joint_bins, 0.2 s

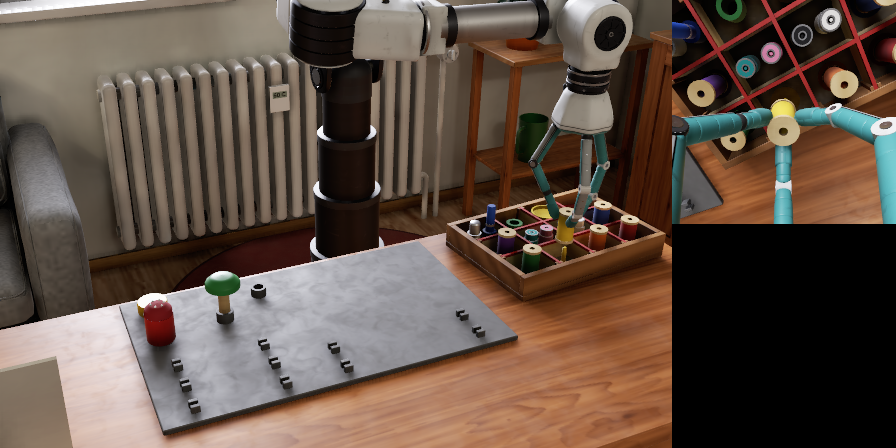R joints 78 14 -88 92 78 -90 47, 579 50 942, -1 0 -100, 87 50 -1, 22, tips 0 -18 199, 15 9 199, -15 8 199. Torso joints 438. Base. Camera 1405 -830 1534, -77 44 -46, 50 87 -1

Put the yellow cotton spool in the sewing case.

128 128 128 128 128 128 128 10 128 124 130 132 130 130 124 131 130 128 128 128 128
